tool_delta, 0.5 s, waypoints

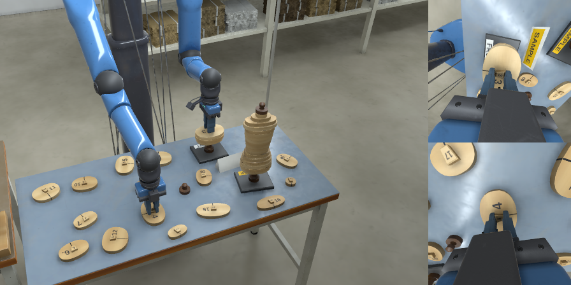R -184 1139 1071, 0 100 0, -91 0 -42, 17. L 10 1033 1420, 0 100 0, 40 0 -92, 23. Base. Camera 1166, 2 62 79, 100 -3 0

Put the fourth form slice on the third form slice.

R454432437500499538483 L582517493500501540511
